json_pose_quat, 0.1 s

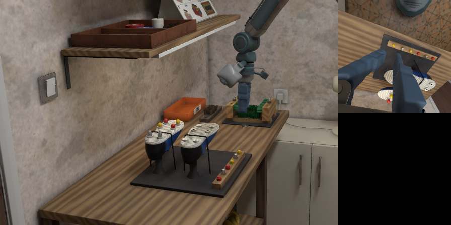R 500 -237 1029, 7 4 -100, 20 98 6, 23. Camera 476 1542 1557, 16 -94 -29, -99 -15 -5
{"arm": {"position": [0.500, -0.237, 1.029], "rotation": [0.030, 0.102, 0.994, 0.025], "gripper": 0.023}}

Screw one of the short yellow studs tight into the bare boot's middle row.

{"arm": {"position": [0.511, -0.227, 0.978], "rotation": [0.052, 0.119, 0.991, 0.026]}}
